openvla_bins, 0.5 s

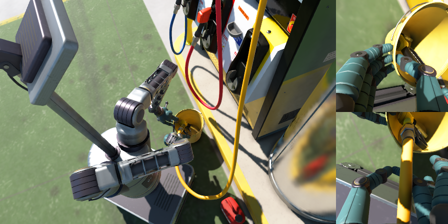R 54 247 2005, 7 15 99, 100 3 -7, 0, tips 0 -12 231, 37 124 232, 0 9 235, -37 124 232. L 51 85 2171, 51 36 78, 82 6 -56, 1, tips 0 22 231, 37 -9 233, 0 -7 234, -37 0 233. Camera 2184, -16 -47 -87

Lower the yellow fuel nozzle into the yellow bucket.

113 129 130 128 128 128 0 128 128 128 128 128 128 128 128 128 128 128 128 132 118 132 131 138 145 0 128 128 128 128 128 128 128 128 128 128 128 128
